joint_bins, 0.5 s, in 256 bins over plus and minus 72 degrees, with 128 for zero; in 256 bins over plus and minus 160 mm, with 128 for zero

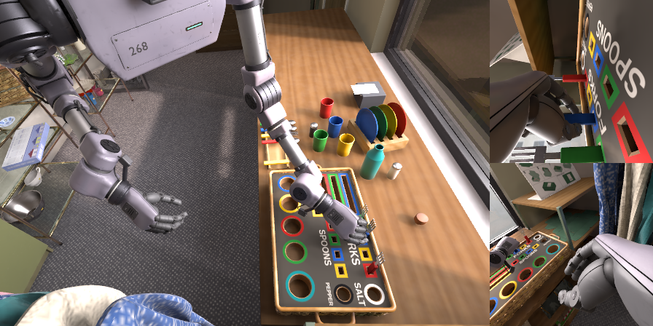R joints -59 3 139 40 -40 15, 177 -156 273, 9 72 -69, 96 -25 -14, 26, tips 15 26 125, 22 67 125, 5 67 125, -13 68 122, -33 68 109. L joints 2 1 49 -152 -24 102, 510 240 101, 55 63 -55, -83 50 -25, 6, tips 15 -33 124, 22 -62 126, 5 -45 63, -12 -43 56, -28 -40 51. Torso joints 713. Base. Camera 583 -185 851, -54 34 -77, 62 78 -9

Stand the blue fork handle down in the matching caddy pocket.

128 128 128 128 128 128 69 128 128 128 128 128 128 128 128 128 128 128 128 128 128 128 128 128 128 128 128 128 37 128 134 128 128 124 128 128 130 134 128 131 134 128 130 133 128 128 128 128
